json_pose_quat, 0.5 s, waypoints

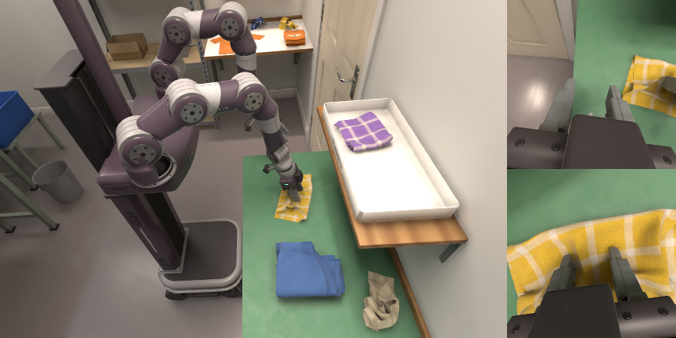R 501 -62 778, 34 -10 -94, -29 -96 0, 46. L 468 152 892, 59 -6 -81, -11 -99 0, 42. Base. Camera 375 -733 1653, -4 68 -73, 100 -2 -7
{"right": {"position": [0.501, -0.062, 0.778], "rotation": [0.026, 0.973, -0.145, 0.177], "gripper": 0.046}, "left": {"position": [0.468, 0.152, 0.892], "rotation": [0.017, 0.949, -0.051, 0.311], "gripper": 0.042}, "base": [0.000, 0.000, 0.000]}

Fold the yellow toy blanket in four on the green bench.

{"right": {"position": [0.501, -0.063, 0.776], "rotation": [0.026, 0.973, -0.145, 0.176], "gripper": 0.032}}
